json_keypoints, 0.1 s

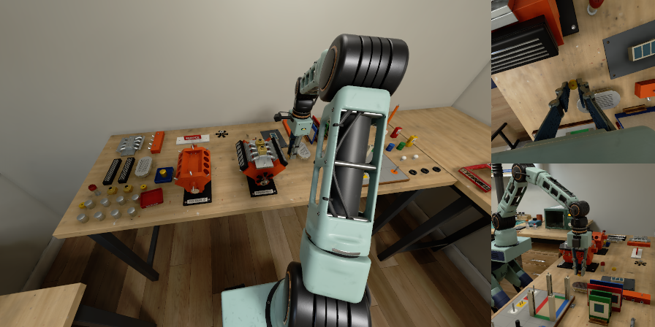R 565 -166 853, -1 0 -100, 100 0 -1, 19. Base. Camera 1 123 1392, 70 -11 -71, -15 -99 0
{"arm": {"points": [566.6, -166.3, 973.3, 545.2, -165.7, 853.6, 584.7, -165.9, 853.0]}, "base": [0.0, 0.0, 0.000]}

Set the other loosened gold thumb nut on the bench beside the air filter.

{"arm": {"points": [566.2, -166.4, 952.9, 549.5, -166.2, 833.0, 581.2, -166.4, 832.8]}, "base": [0.0, 0.1, 0.000]}
